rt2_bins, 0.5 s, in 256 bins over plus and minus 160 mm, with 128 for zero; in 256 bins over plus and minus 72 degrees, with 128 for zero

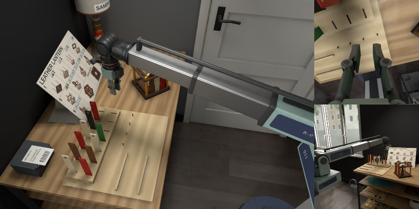R 913 -234 209, 0 0 -100, -29 -96 0, 22. Base. Camera 604 458 917, 12 -66 -74, -98 -19 1

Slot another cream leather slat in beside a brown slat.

0 178 212 125 128 128 148 197 128 128 128
